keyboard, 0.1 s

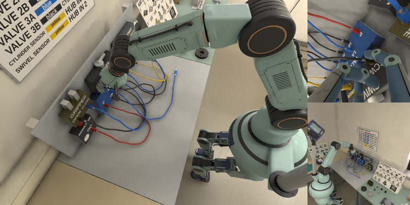R -181 584 421, -39 91 15, -86 -42 30, 32, tips 0 28 102, 19 11 147, -18 11 147. Base. Camera 787, 1 86 51, 100 -1 0

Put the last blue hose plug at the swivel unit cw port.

> d9 r7 s2 x1
